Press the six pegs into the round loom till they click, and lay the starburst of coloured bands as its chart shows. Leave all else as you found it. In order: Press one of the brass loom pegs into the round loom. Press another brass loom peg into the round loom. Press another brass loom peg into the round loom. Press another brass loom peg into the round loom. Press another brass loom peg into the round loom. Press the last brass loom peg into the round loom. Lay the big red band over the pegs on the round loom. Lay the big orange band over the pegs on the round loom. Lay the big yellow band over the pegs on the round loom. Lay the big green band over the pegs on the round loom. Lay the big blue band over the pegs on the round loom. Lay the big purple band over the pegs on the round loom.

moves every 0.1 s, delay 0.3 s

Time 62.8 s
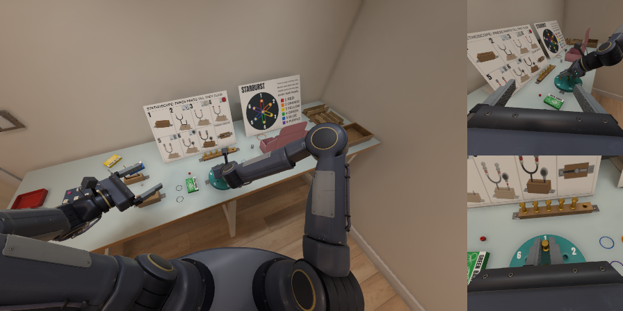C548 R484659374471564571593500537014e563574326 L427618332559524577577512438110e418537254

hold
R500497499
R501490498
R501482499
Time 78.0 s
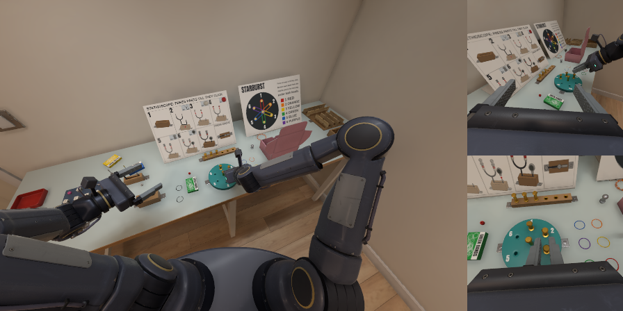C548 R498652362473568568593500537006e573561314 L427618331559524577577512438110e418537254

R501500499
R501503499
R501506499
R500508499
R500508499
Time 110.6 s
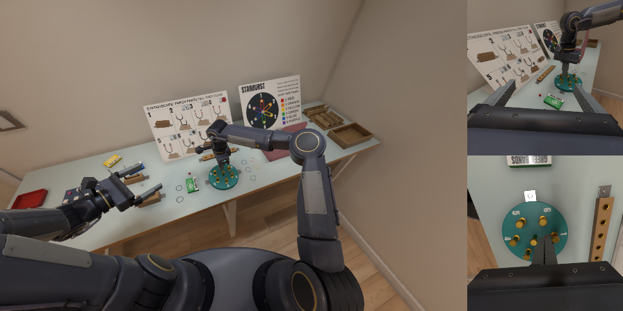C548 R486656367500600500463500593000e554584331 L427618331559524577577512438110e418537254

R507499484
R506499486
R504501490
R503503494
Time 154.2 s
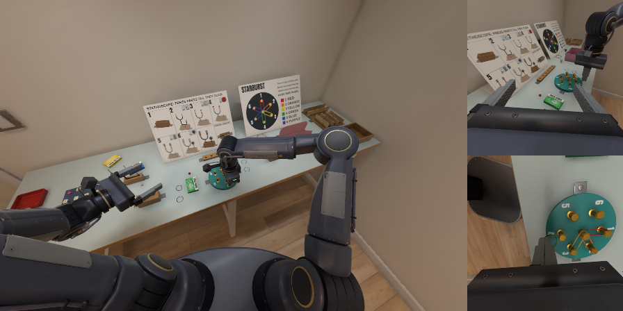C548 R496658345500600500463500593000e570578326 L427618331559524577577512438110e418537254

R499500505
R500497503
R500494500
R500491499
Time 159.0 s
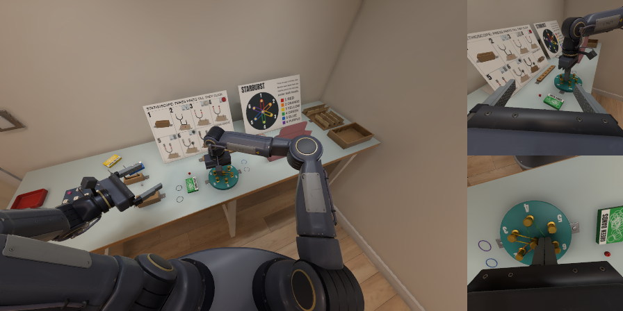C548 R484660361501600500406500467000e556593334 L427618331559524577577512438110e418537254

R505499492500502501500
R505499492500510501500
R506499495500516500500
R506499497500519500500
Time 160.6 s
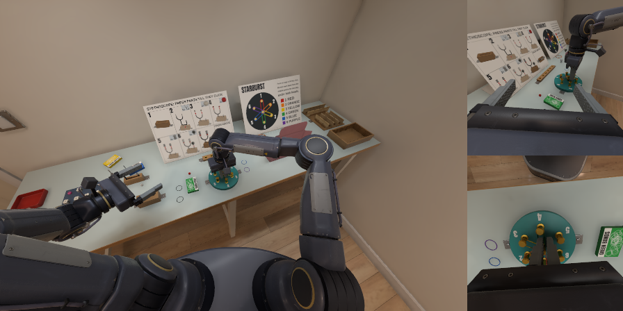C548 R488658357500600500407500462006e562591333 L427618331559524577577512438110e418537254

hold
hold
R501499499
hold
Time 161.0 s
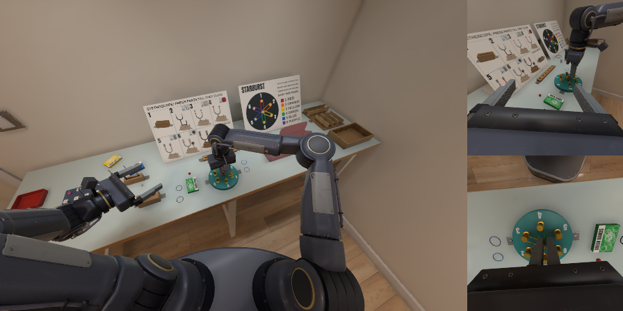C548 R488653357500600500407500462006e562589332 L427618331559524577577512438110e418537254

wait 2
R508500507500514500509
R514500514500528500500
R518501519500536501500
R519501520501539500500
R521500522501542500500
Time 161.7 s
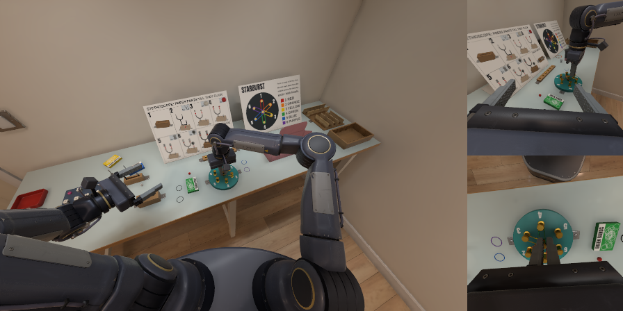C548 R489653358500600500405500470006e563588332 L427618331559524577577512438110e418537254

R521500521500541500500
R521501521500541500500e507502499
R519501520500540500500
R520502520500541500500
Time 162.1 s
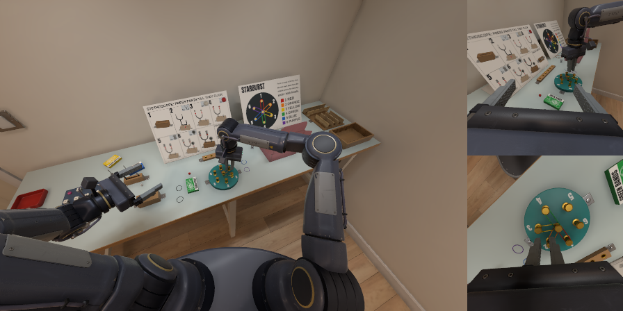C548 R497653367500600500403500526015e566586330 L427618331559524577577512438110e418537254

R521504519501540500500
R522509517501530500500
R522513515500518500500
R518514511500509500500
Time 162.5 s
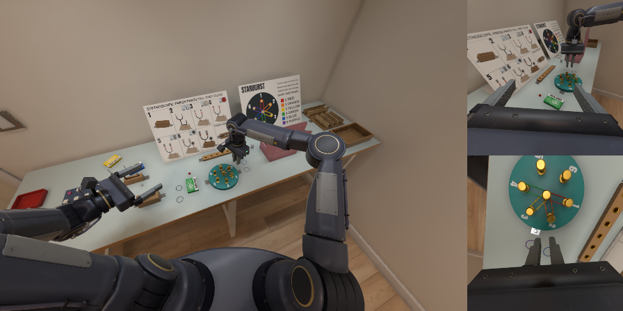C548 R506654376500600499436501576015e568587330 L427618331559524577577512438110e418537254

R513512506
R507506502
hold
hold
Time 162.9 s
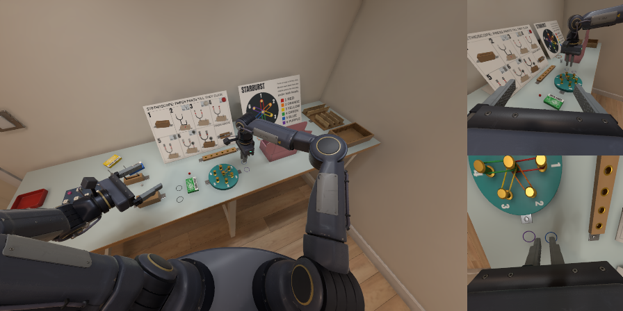C548 R514659383500600500463500593015e571589330 L427618331559524577577512438110e418537254

hold
R500506499
R500512499
R500515499
R500513499
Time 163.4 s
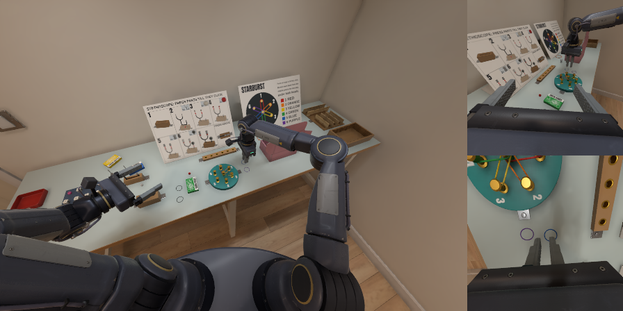C548 R516661383500600500463500593015e572590330 L427618331559524577577512438110e418537254

R501510499
R501505499
R501502499
hold
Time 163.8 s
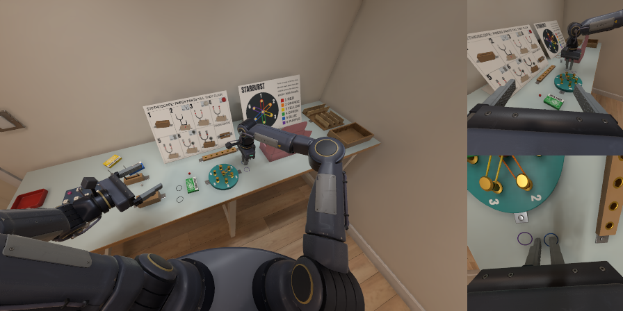C548 R516667383500600500463500593015e572593331 L427618331559524577577512438110e418537254

R500500499500500500497
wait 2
R500500499500500500496
hold
R501500498500500500497
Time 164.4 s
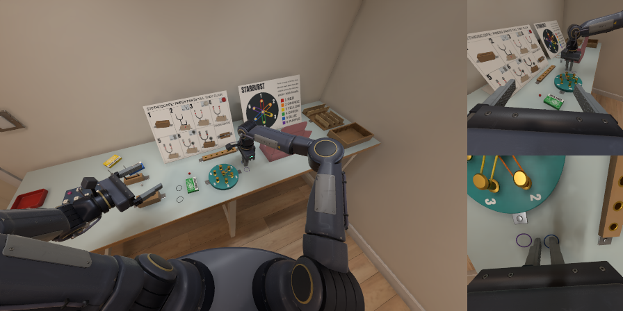C548 R516668384500600500463500593015e572593331 L427618331559524577577512438110e418537254

hold
R501500499500500500497
hold
hold
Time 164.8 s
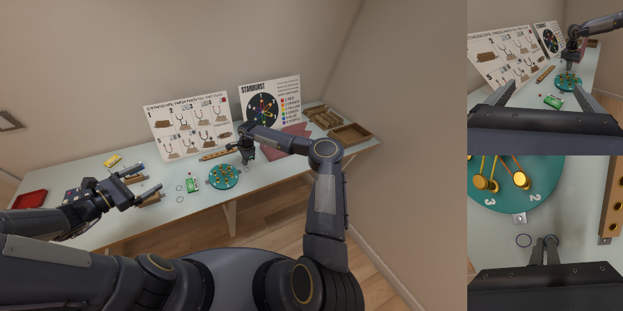C548 R516668383500600500463500593006e572593331 L427618331559524577577512438110e418537254

R500499499
R500493499
R500486499
R501481499
R501482499
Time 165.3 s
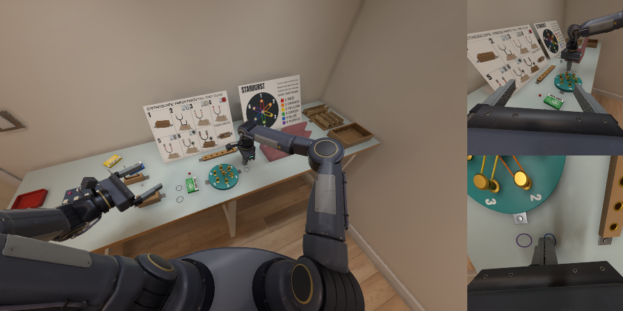C548 R516668383500600500463500593000e572593331 L427618331559524577577512438110e418537254

R501489499
hold
hold
R500499499
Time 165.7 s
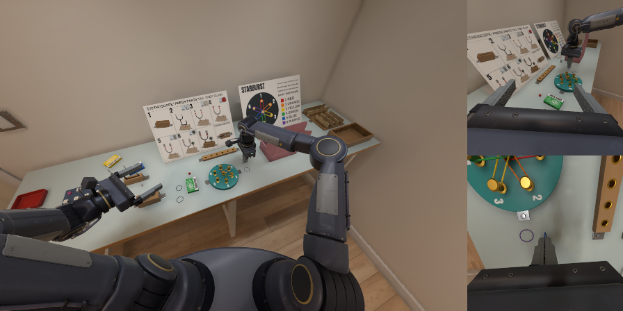C548 R516662383500600500463500593000e572590330 L427618331559524577577512438110e418537254

hold
R497495496500503500500
R492488491500509500500
R484481485500515500500
R477476479500521500500
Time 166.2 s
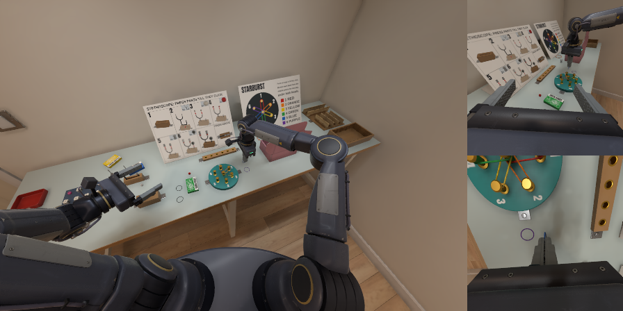C548 R516661383500600500464500593000e572589330 L427618331559524577577512438110e418537254

R472478473500525500500
R468486468500527500500
R464494465500528500500
R462498464500529500500
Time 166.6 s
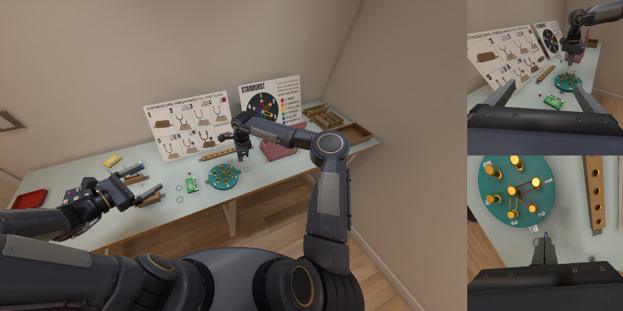C548 R508653376500600500488500599000e569584329 L427618331559524577577512438110e418537254

R460499463500529501500
R462499464501528501500
R469502469500525500500
R478505477500521500500
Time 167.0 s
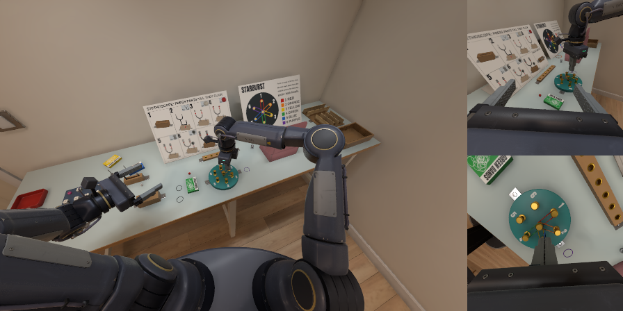C548 R492650362501600500529500596000e562577327 L427618331559524577577512438110e418537254

R487510486500514500500
R494516495
R501515502
R508507508
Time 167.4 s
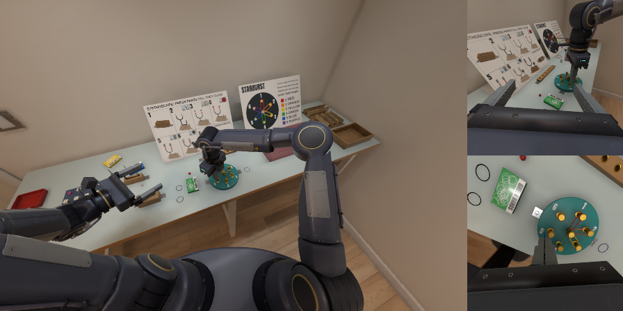C548 R480652350501600500560499580000e552573326 L427618331559524577577512438110e418537254

R512501512
R512499513
R511498513
R510497512
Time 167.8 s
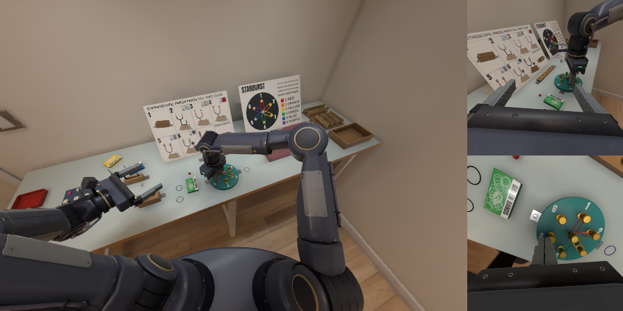C548 R480657352501600500562499579000e551576327 L427618331559524577577512438110e418537254

R510496511
R511497511
R511498512
R512499514
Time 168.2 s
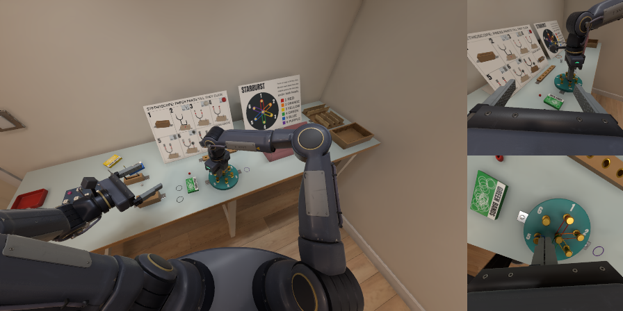C548 R485656358500600500562500579000e554576328 L427618331559524577577512438110e418537254

R512500513
R511499511
R509500509
R506501506
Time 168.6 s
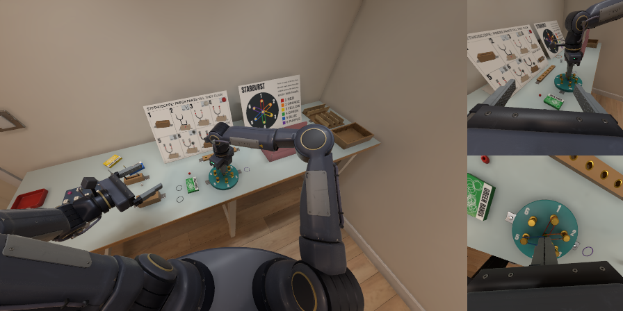C548 R489656363500600500561500579000e556577328 L427618331559524577577512438110e418537254

R504504503
R503507502501501500500
R502507501
hold
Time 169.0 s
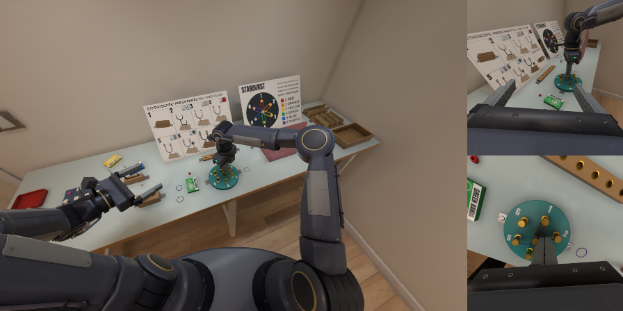C548 R491657366500600500561500579000e557579329 L427618331559524577577512438110e418537254

hold
hold
R501500502501492500500
R498500503501481500500
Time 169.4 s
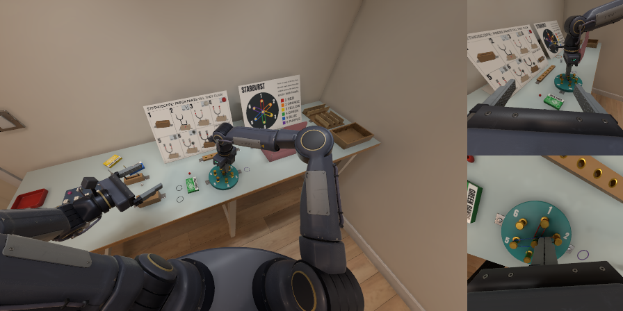C548 R491659366500600500562500579000e557580329 L427618331559524577577512438110e418537254

R496499504501466499500
R495499503501454499500
R494499501501448500500
R493499500500448500500
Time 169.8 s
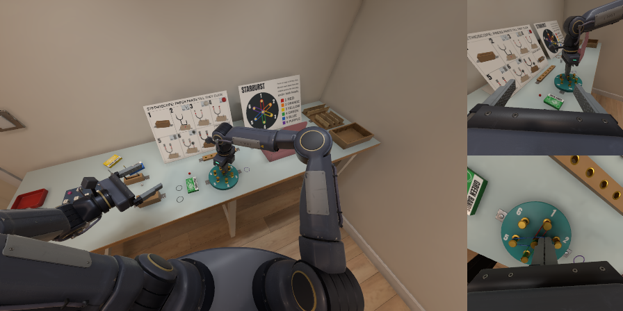C548 R490659367500600500545500589000e557581330 L427618331559524577577512438110e418537254

R493499499501454500500
R493499498501457500500
R494499497501454500500
R494499495501450500500
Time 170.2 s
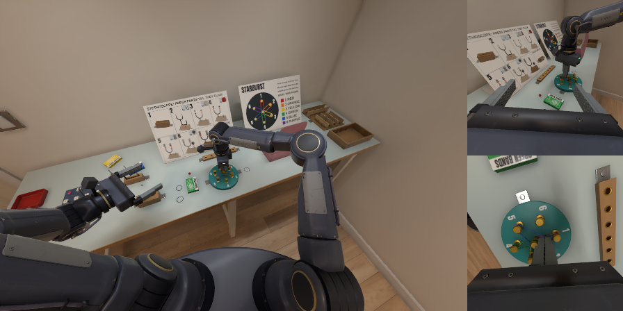C548 R487659367500600499474501597000e556585332 L427618331559524577577512438110e418537254

R495499493501454500500
R495499493501463501500
R496499492501477501500
R496499492
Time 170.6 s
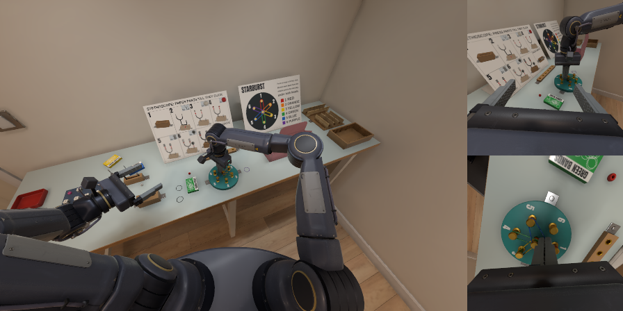C548 R484659365500600500419500559000e554588333 L427618331559524577577512438110e418537254

R496498491500502500500e500502500
R497498490500510500500
R499499491500516501500
R501499493500519501500
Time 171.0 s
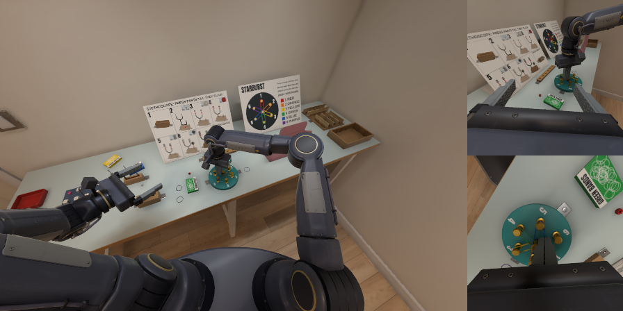C548 R483659362500600500407500536000e555589333 L427618331559524577577512438110e418537254

R501499495500516501500
R501499496500510501508
R501499497500504500500
R500499498500501500500
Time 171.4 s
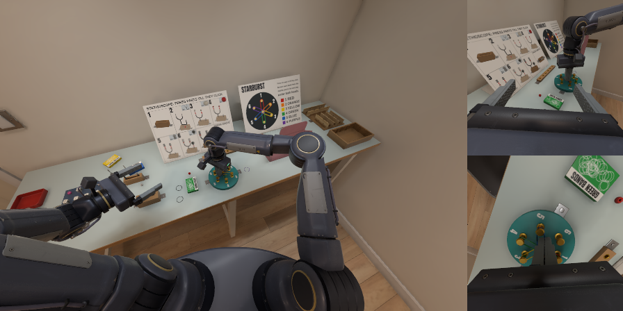C548 R484659360500600500418500557000e556588332 L427618331559524577577512438110e418537254

hold
R500499498
hold
R501498499
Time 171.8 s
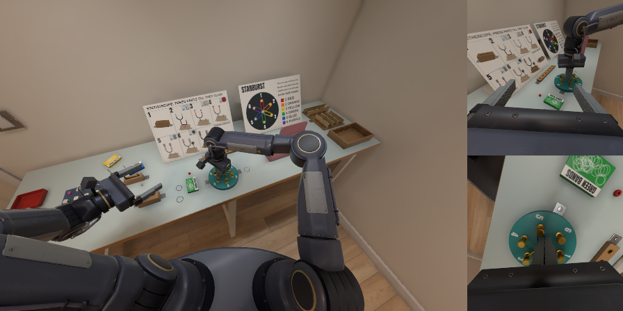C548 R484659359500600500422500562005e556587332 L427618331559524577577512438110e418537254

R501494499
R501489499
R501485499
R500484499
R501489499
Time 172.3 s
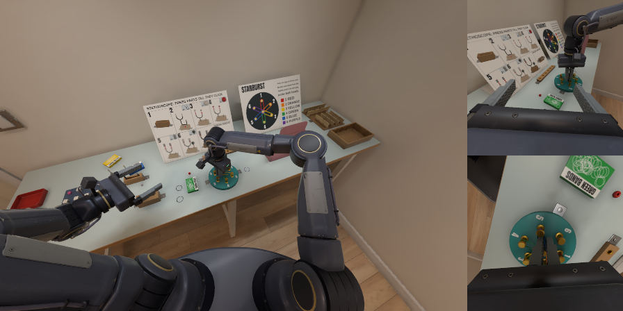C548 R484658359500600500421500562006e556587332 L427618331559524577577512438110e418537254

hold
hold
hold
hold
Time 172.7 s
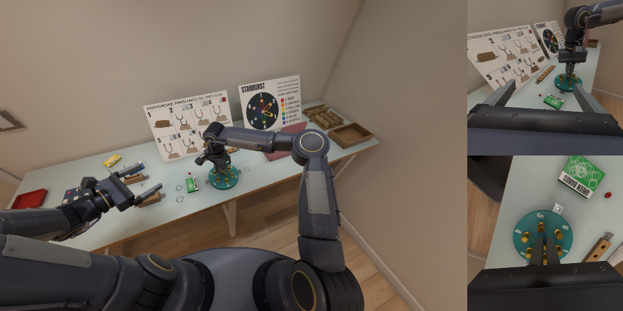C548 R484652359500600500421500562006e556584331 L427618331559524577577512438110e418537254

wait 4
R511500502500505500509
R523501506500511500500
R536501510500517500500
R544501512500520500500
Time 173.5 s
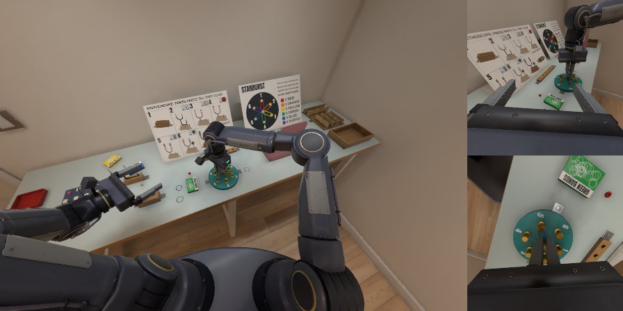C548 R484652359500600500422500562006e556584331 L427618331559524577577512438110e418537254

R550501513500523500500
R551503513500524500500
R546510513500519500500
R538515512500512500500
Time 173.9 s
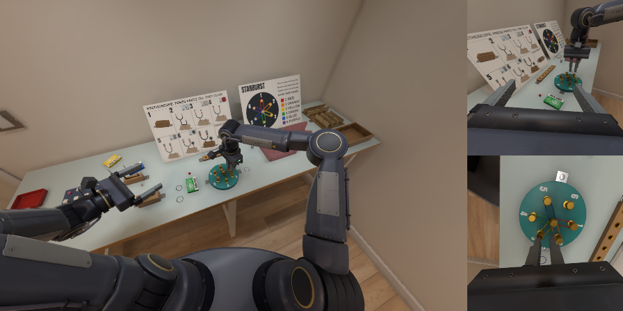C548 R500653364500600500441500581015e567582329 L427618331559524577577512438110e418537254

R528515509500506500500
R517512505
R508507502
hold
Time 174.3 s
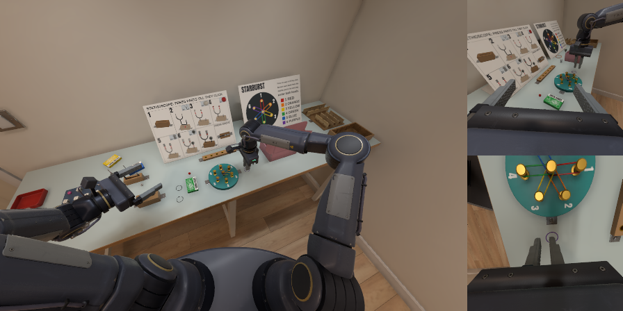C548 R518658370500600500462500593015e579582325 L427618331559524577577512438110e418537254

hold
hold
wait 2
R499499499
hold
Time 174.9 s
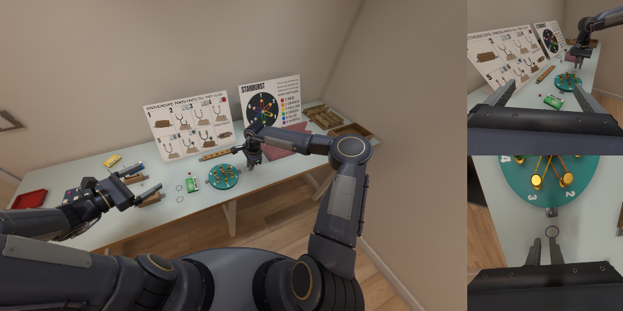C548 R521661371500600500463500593015e582584324 L427618331559524577577512438110e418537254

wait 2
R498505499
R496511499
R496514499
R497513499
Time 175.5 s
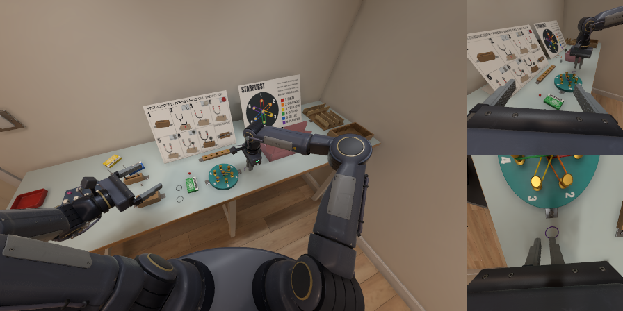C548 R521661371500600500463500593015e581583324 L427618331559524577577512438110e418537254

R499510499
R500507499
hold
hold
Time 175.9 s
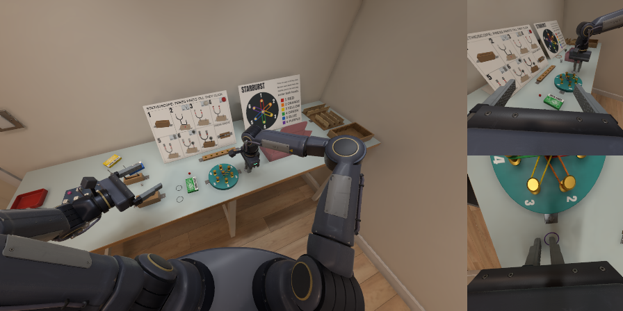C548 R519666371500600500463500593015e580586326 L427618331559524577577512438110e418537254

R501500499501500500497
R501500499500500500496
hold
R500500500500500500497
